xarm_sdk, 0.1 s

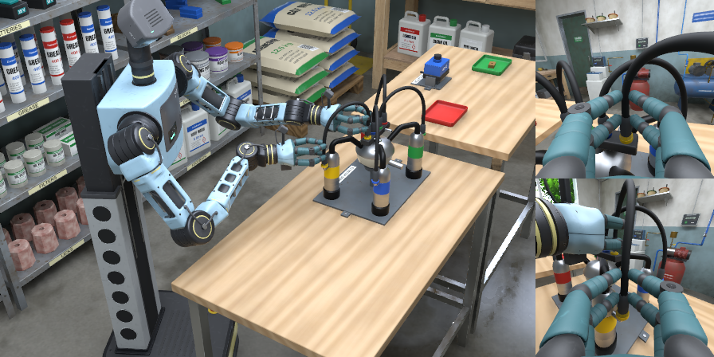R 538 55 195, 98 20 0, 20 -98 8, 6, tips 19 -11 132, 19 11 131, -19 11 130, -19 -15 131. L 667 114 264, 97 -26 2, -26 -96 -6, 6, tips 19 12 131, 19 -10 131, -19 -11 130, -19 14 130. Base. Camera 608 -1632 1179, -12 84 -54, 99 11 -5
right.set_servo_cartesian([538.1, 55.2, 195.4, 92.5, -85.4, 98.8])
right.set_gripper_position(49)
right.move_thumb(19.0, -11.1, 131.8)
right.move_index(18.6, 11.5, 131.4)
right.move_middle(-18.6, 10.9, 130.5)
right.move_ring(-18.6, -14.7, 131.3)
left.set_servo_cartesian([666.8, 114.4, 264.0, -74.1, -86.4, -120.8])
left.set_gripper_position(47)
left.move_thumb(18.9, 12.1, 131.5)
left.move_index(18.6, -10.2, 131.4)
left.move_middle(-18.6, -10.9, 130.2)
left.move_ring(-18.6, 14.2, 130.2)
base.move(0.0, 0.0, 0.0)

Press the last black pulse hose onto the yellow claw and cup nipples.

right.set_servo_cartesian([538.5, 55.0, 179.5, 103.1, -85.2, 88.2])
right.set_gripper_position(0)
right.move_thumb(18.0, 28.9, 99.8)
right.move_index(18.6, -38.5, 79.4)
right.move_middle(-18.6, -37.1, 81.5)
right.move_ring(-18.6, 36.3, 81.3)
left.set_servo_cartesian([667.2, 114.2, 248.1, -86.6, -86.8, -108.2])
left.set_gripper_position(0)
left.move_thumb(18.9, -30.0, 96.5)
left.move_index(18.6, 40.4, 71.7)
left.move_middle(-18.6, 38.3, 75.2)
left.move_ring(-18.6, -36.5, 77.2)
base.move(0.1, 0.1, 0.0)
